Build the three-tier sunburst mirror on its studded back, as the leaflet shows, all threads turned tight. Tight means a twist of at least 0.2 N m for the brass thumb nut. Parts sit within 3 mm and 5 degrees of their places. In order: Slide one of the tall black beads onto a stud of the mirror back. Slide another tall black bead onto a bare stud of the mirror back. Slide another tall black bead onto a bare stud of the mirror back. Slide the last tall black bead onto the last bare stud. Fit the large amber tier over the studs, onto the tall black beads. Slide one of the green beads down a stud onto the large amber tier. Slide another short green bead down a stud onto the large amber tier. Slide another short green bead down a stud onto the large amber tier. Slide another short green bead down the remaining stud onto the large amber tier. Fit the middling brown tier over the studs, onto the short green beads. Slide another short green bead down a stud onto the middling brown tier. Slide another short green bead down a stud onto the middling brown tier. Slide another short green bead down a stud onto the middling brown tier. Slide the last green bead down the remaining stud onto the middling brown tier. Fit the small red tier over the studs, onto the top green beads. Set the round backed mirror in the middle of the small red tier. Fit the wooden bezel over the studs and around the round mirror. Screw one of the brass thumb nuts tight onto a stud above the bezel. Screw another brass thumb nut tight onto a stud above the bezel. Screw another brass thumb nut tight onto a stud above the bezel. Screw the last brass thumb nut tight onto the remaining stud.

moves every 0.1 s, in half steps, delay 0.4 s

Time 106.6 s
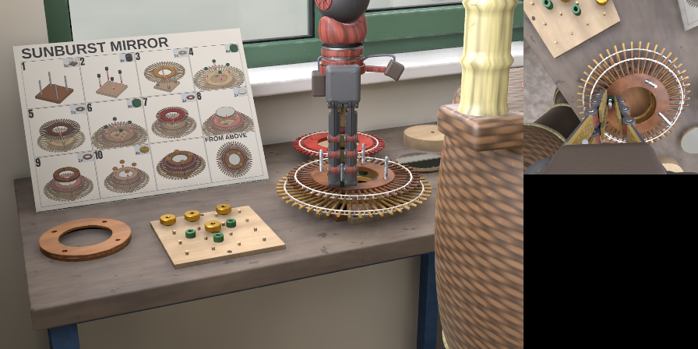C520 R527600528500600500506500600013e550432501

hold
hold
hold
hold
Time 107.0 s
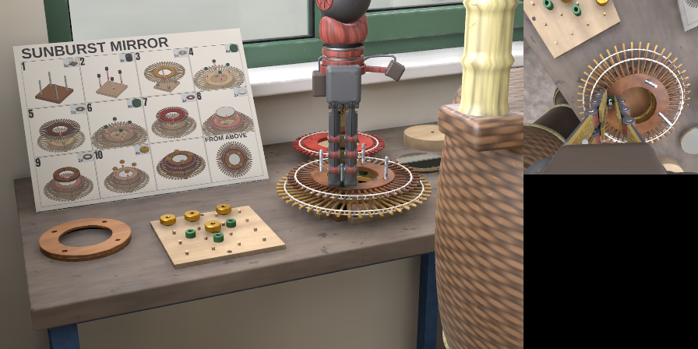C520 R527600528500600500506500600013e550432501

R503494497
R502488499
R502476499
R502454499
R496438495
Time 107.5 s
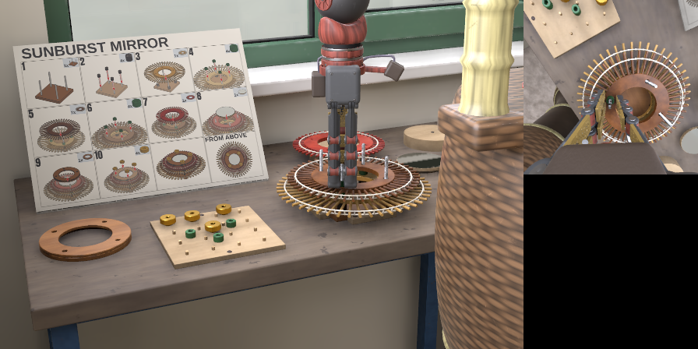C520 R527600528500600500506500600022e550432501

R469442487501502502500
R438458476500504500500
R412480467499510498500
R401494464500514500500
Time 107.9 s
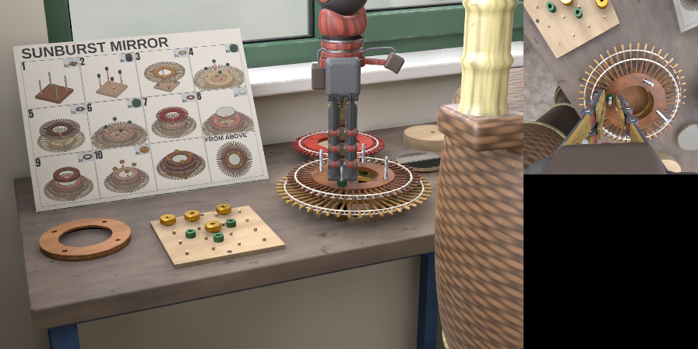C520 R527596528500600500506500600022e552428499

R398502463498516501500
R400500462499518503500
R400500462499518503500
R402500462499518503500
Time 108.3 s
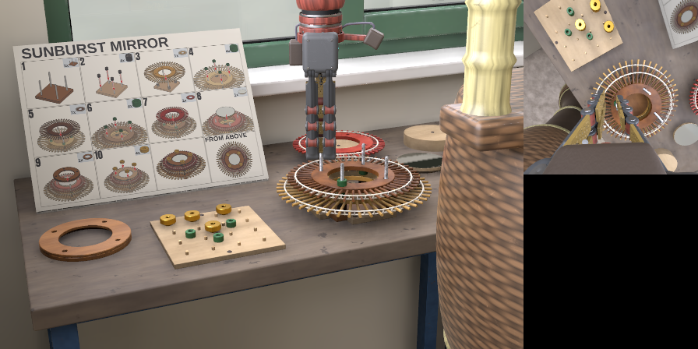C520 R515587524500600501510499600022e549424491

R401504464499518503500
R403512466501518502500
R414532468501516502500
R430552472499512503500
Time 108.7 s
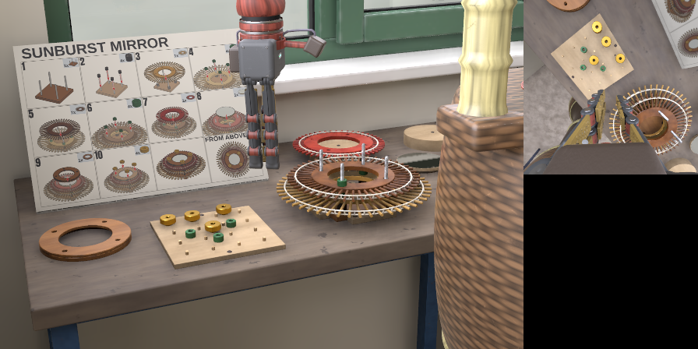C520 R494588516501600500522499598022e537427486

R452568482
R474572491499504503500
R492558496
R501538497501500504500
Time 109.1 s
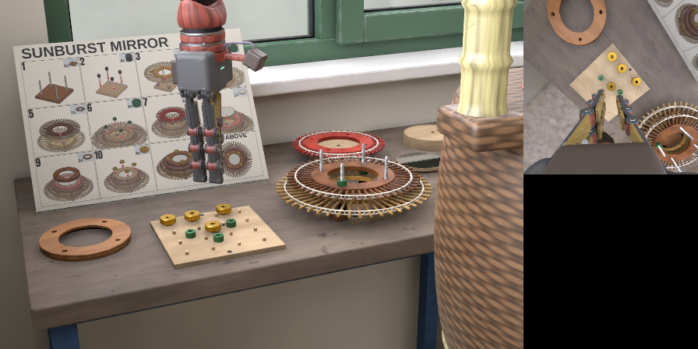C520 R474591509501600501534499594022e526434482

R504516499
R504504499
hold
hold
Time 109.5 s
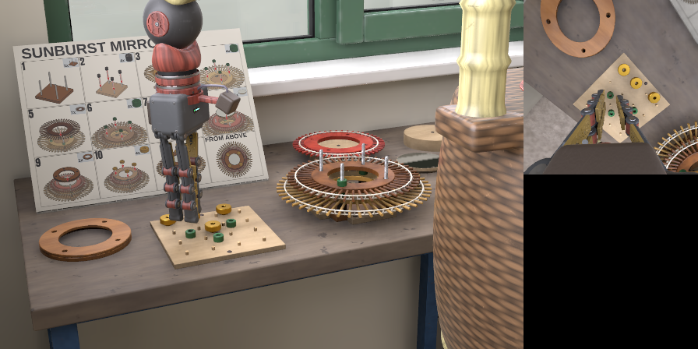C520 R467605507502600500537500593022e516446484

hold
hold
R504498499
R504500499
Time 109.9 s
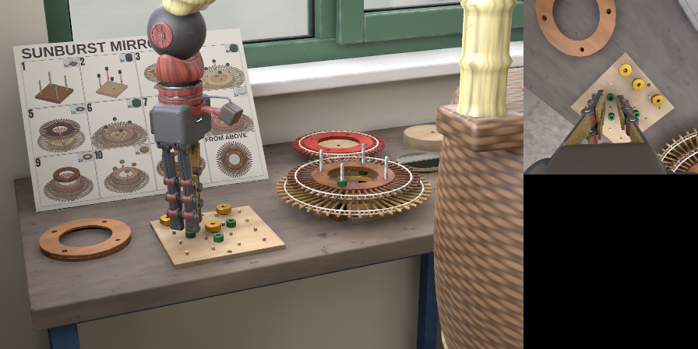C520 R467608507500600500537500593022e516448484

R502504499
R501504497
R501506497
R502506499
R504506499
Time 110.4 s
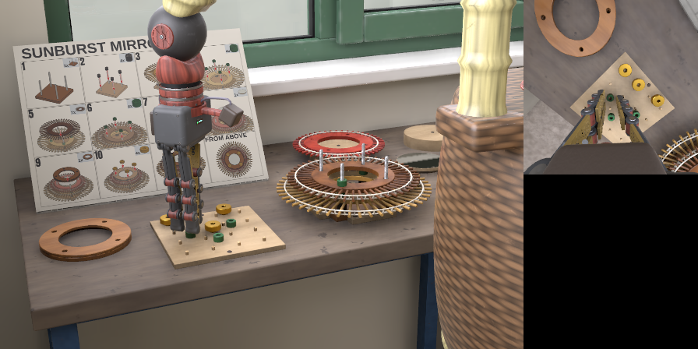C520 R467608507500600500537500593022e516448484

R504504499
hold
hold
hold
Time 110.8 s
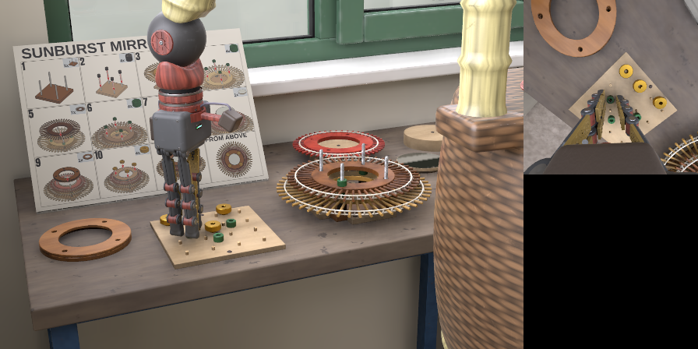C520 R467610507500600500537500593022e515449485

R501498497500500500487
hold
R502496499
hold
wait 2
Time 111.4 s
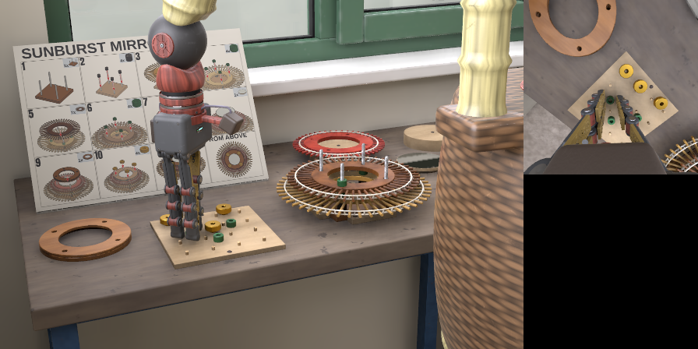C520 R467611507500600500537500593022e514450485

hold
hold
R503490497
R503478497
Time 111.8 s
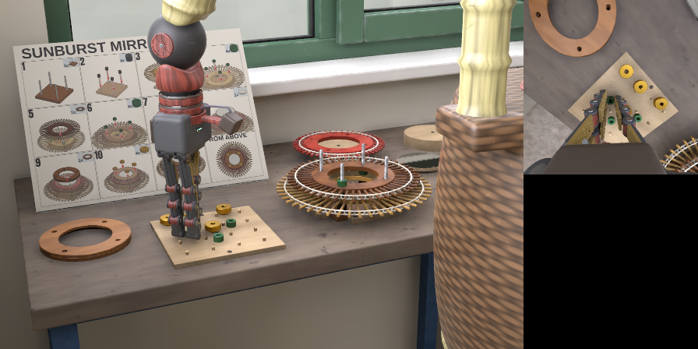C520 R467611507500600500537500593014e514450485

R502458499
R502436499
R509416503
R523402507
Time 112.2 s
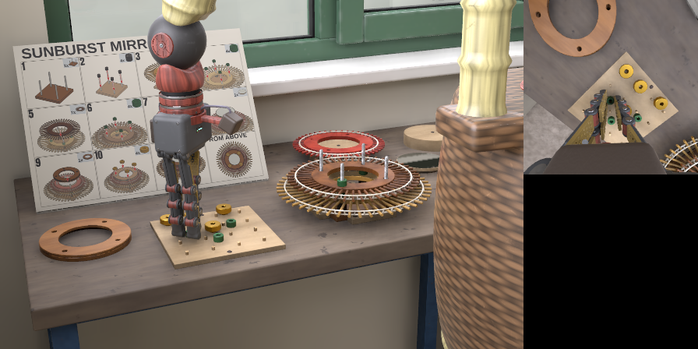C520 R467611507500600500537500593014e515450485

R547406515
R573428525
R594458531
R604480536
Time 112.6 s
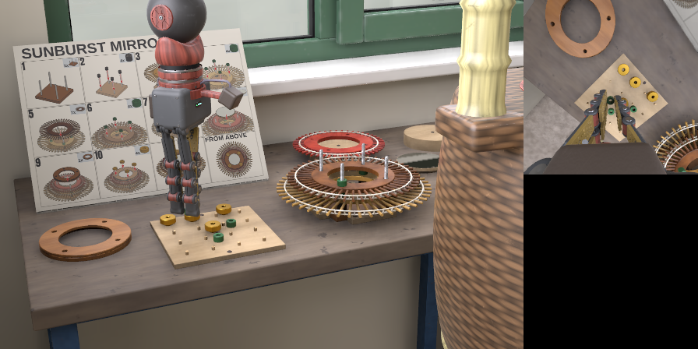C520 R468600507500600501537500593014e519441483

R608492537
R610498537
R610498537
R610498537
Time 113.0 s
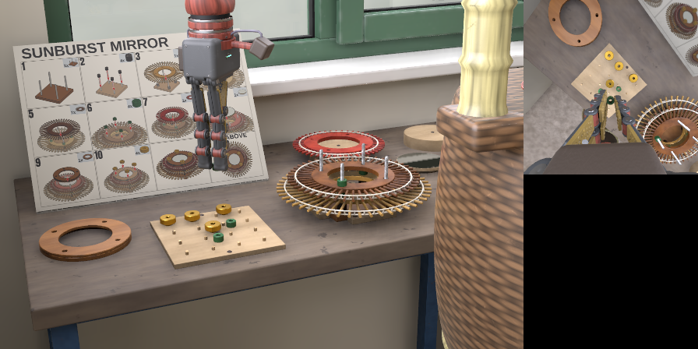C520 R480585511499600500537500593014e532428483

R610498537
R610498537
R610498537
R610498537
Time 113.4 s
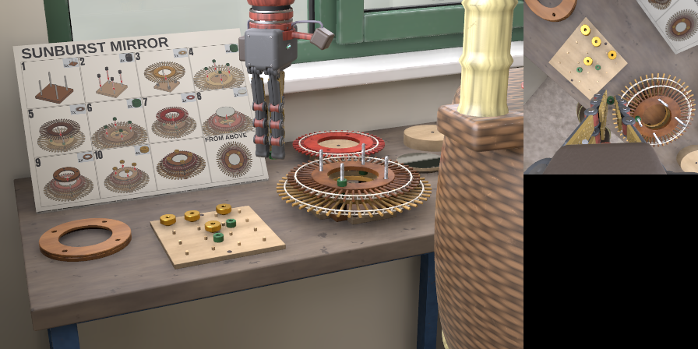C520 R502584519499600500537501593014e544423487

R606502536
R601506533
R577514526
R546524513
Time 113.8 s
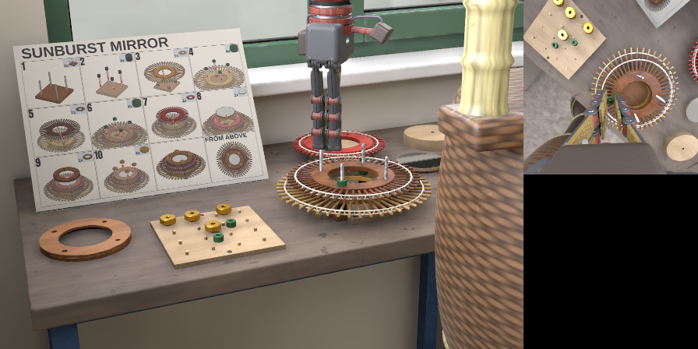C520 R522584526499600500537501593014e556421492

R518526505
hold
hold
hold
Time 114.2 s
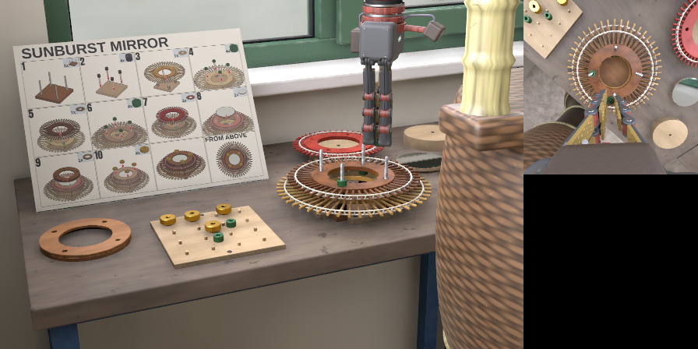C520 R544586534499600500537501593014e566420497

hold
R504498499
hold
R502500499
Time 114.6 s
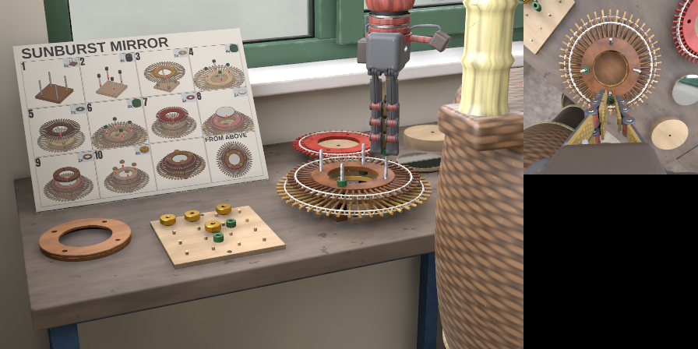C520 R545589535500600500537500593014e565423500

hold
R504498499
hold
hold
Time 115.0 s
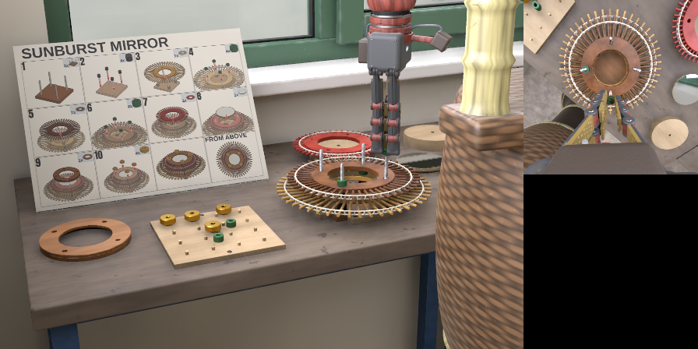C520 R546589535500600500537500593014e565423500

R502502499
R500508500
R500514500
R502520499
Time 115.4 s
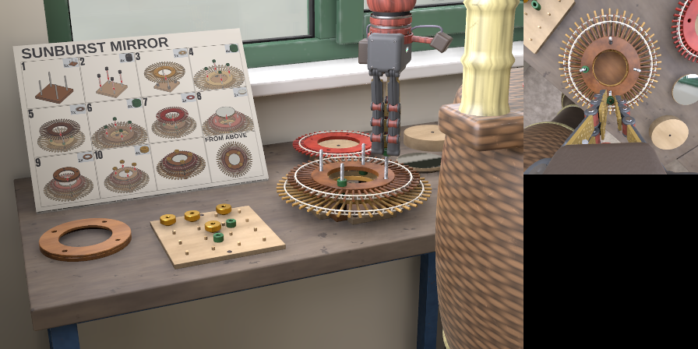C520 R546590535500600500537500593014e565423500

R502530499
R503536497
R503532497
R502518499
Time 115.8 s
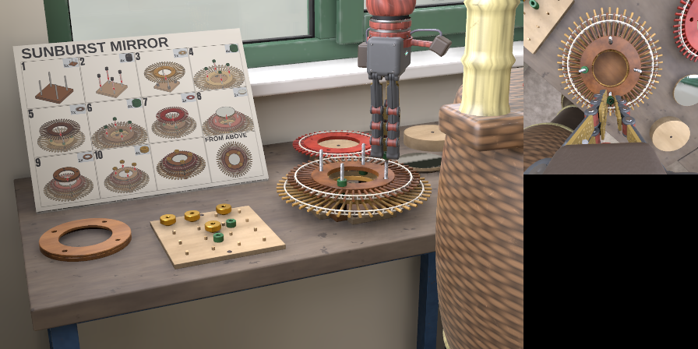C520 R546592535500600500537500593014e564425502

R502506499
hold
hold
R504498499500500500510
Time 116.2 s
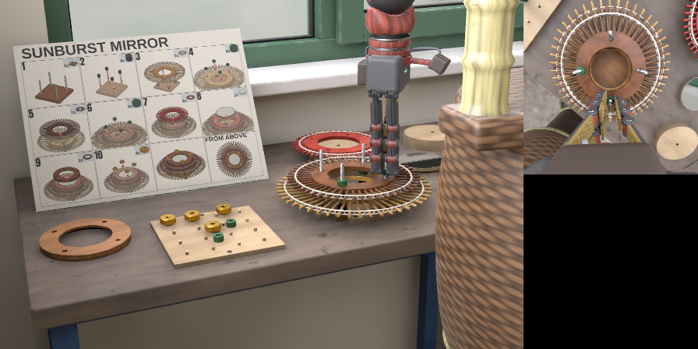C520 R546599535500600500537500593013e562430506

R502498499500502500506
R502498499500500500500
hold
hold
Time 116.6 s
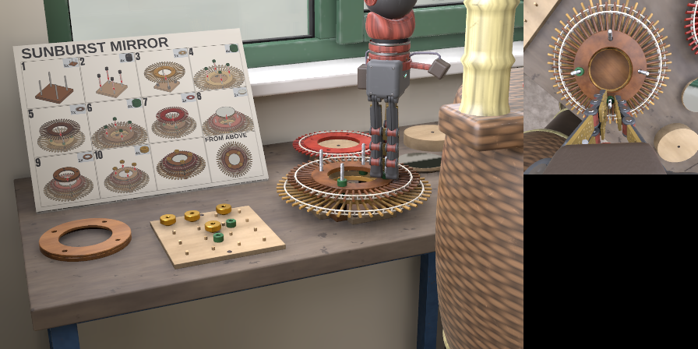C520 R546600535500600500537500593013e562431507

hold
hold
R503496497
R503488497
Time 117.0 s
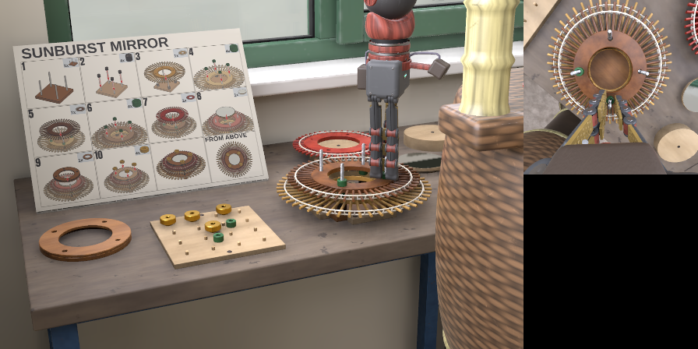C520 R546600535500600500537500593019e562431507

R501476497
R502454499
R496438495
R470442484500498500500
R439460467498494501500
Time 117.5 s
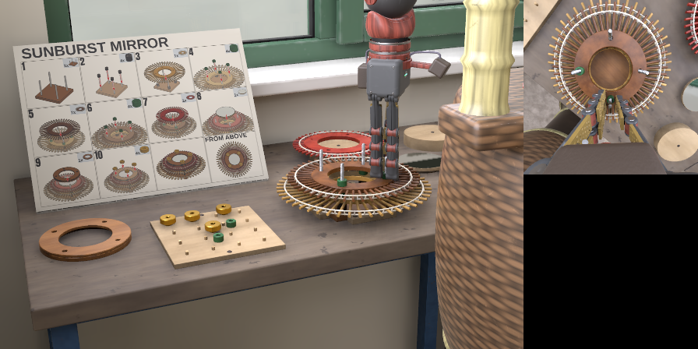C520 R546599535500600500537500593020e562430506

R413480458498486501500
R404494455500482500500
R403502451500480500500
R405502450498478501500
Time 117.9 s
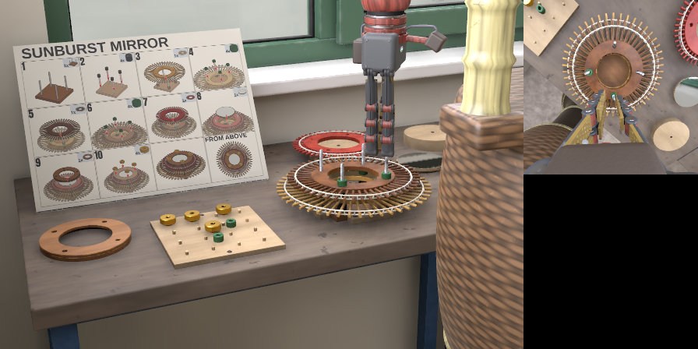C520 R542588533500600501536499593020e564423499

R405500450499478503500
R403498451499478503500
R402500449499478503500
R403502451499476503500
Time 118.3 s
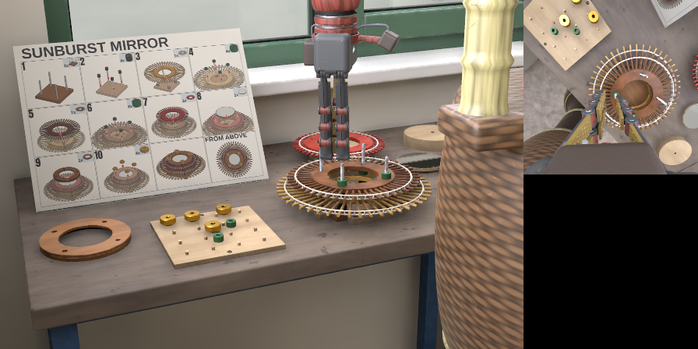C520 R522587524501600501524499597020e553422492

R403506453499476503500
R408512454499478503500
R417532457499482503500
R432552463498486501500
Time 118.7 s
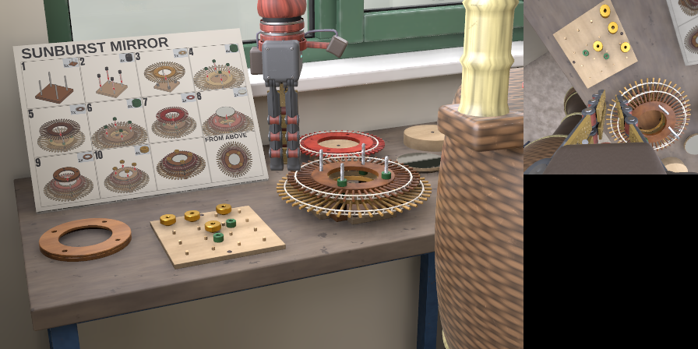C520 R504588515501600501510499599020e542425486

R454568475498490501500
R475572487
R494562494
R501542497
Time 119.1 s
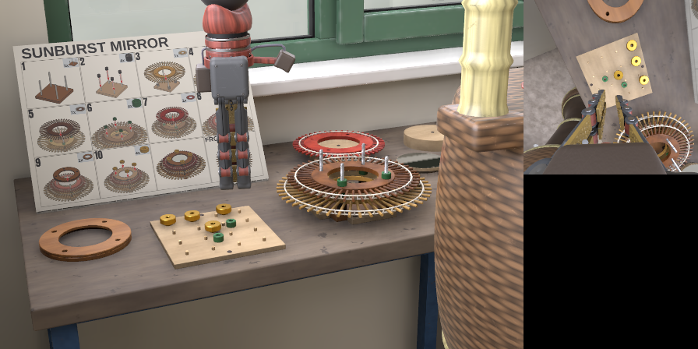C520 R483593505501600501494499600020e531430481

R504518499
hold
hold
hold
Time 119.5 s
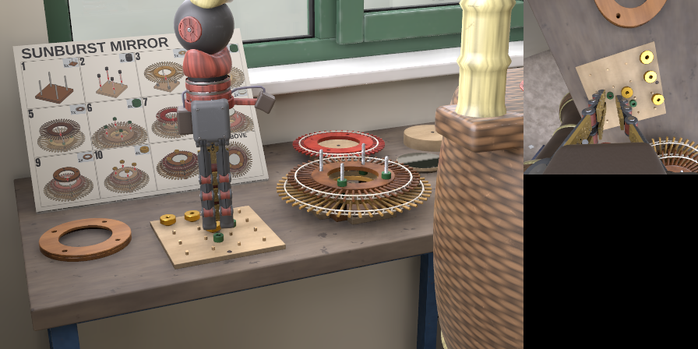C520 R478607502501600500490500600020e520442482

hold
R501500497
R501502497
R502504499
R502504499
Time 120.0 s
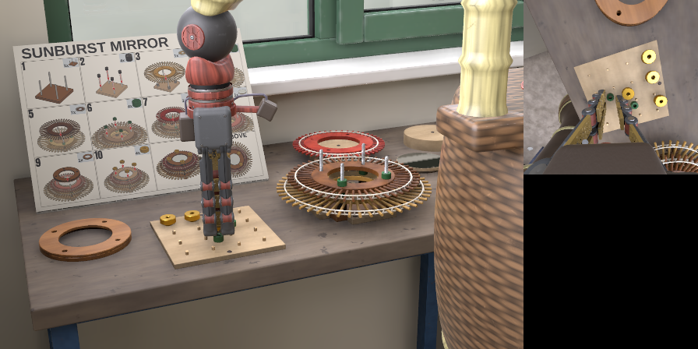C520 R478608502500600500491500600020e520444483

R502504499
R502506499
R502506499
R503506497
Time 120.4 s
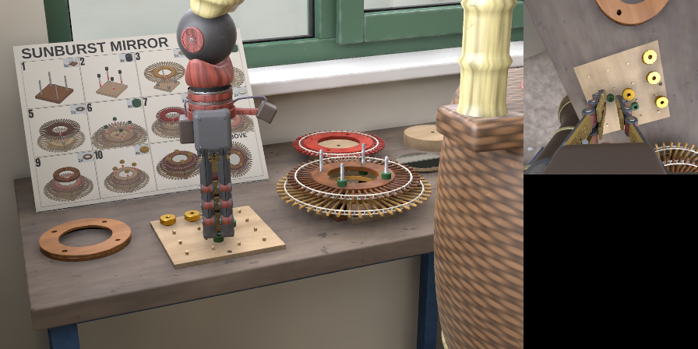C520 R478609502500600500491500600020e519445483

hold
hold
R502496499
hold
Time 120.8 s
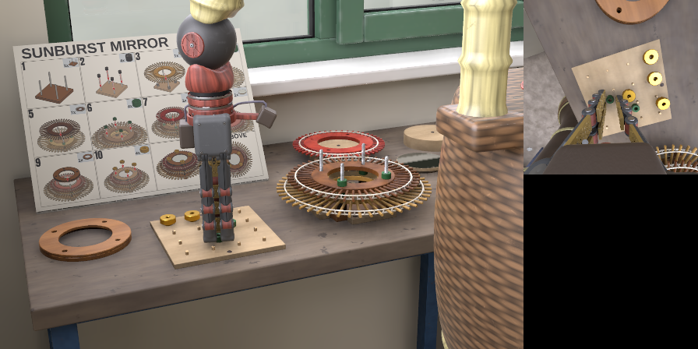C520 R478611502501600500491500600020e518446483

hold
hold
hold
R502494499
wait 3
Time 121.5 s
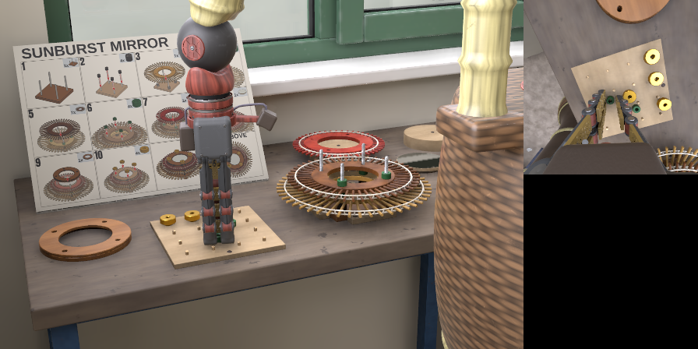C520 R478612502500600500491500600020e518447483

R501496497500500500489
hold
hold
hold
hold
